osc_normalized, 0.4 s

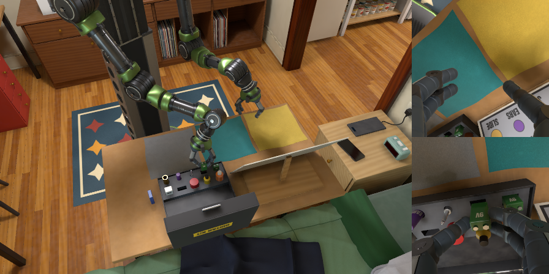R 579 -71 83, 19 -9 -98, 45 89 1, 21, tips 0 -20 145, 12 18 147, -12 19 146. L 541 232 162, 0 0 -100, 90 43 0, 59, tips 0 39 146, 12 -38 147, -12 -37 146. Base. Camera 1204 -511 1198, -51 38 -77, 63 78 -4

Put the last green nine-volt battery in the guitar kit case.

[0.013, -0.012, -0.037, 0.012, 0.010, 0.013, 0.90, 0.000, 0.000, 0.000, 0.000, 0.000, 0.000, 0.000, 0.000, 0.000, 0.000, 0.000, 0.000, 0.000, 0.000, 0.000, 0.05, 0.000, 0.000, 0.000, 0.000, 0.000, 0.000, 0.000, 0.000, 0.000, 0.000, 0.000, 0.000]
